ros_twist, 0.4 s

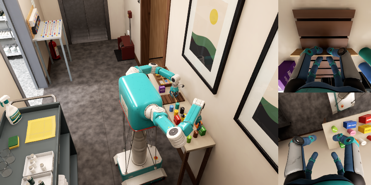R 263 -411 1130, 0 -1 -100, 91 41 0, 59, tips 0 -36 123, 36 0 123, 0 36 123, -36 0 123. L 429 160 897, 0 -1 -100, 62 -78 1, 20, tips 0 17 123, 16 0 124, 0 -16 124, -16 0 124. Base. Camera -431 -1201 2276, 26 72 -65, 94 -34 -1

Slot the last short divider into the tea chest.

right_twist: {linear: {x: 0.000, y: 0.000, z: 0.000}, angular: {x: 0.00, y: 0.00, z: 0.00}}
right_gripper: {position: 0.060}
right_thumb: {thumb_x: 0.000, thumb_y: 0.000, thumb_z: 0.000}
right_index: {index_x: 0.000, index_y: 0.000, index_z: 0.000}
right_middle: {middle_x: 0.000, middle_y: 0.000, middle_z: 0.000}
right_ring: {ring_x: 0.000, ring_y: 0.000, ring_z: 0.000}
left_twist: {linear: {x: 0.001, y: 0.000, z: -0.002}, angular: {x: 0.00, y: 0.00, z: 0.00}}
left_gripper: {position: 0.003}
left_thumb: {thumb_x: 0.000, thumb_y: -0.016, thumb_z: -0.002}
left_index: {index_x: -0.016, index_y: 0.000, index_z: -0.001}
left_middle: {middle_x: 0.000, middle_y: 0.015, middle_z: -0.001}
left_ring: {ring_x: 0.015, ring_y: 0.000, ring_z: -0.001}
cmd_vel: {linear: {x: 0.000, y: 0.000}, angular: {z: 0.000}}
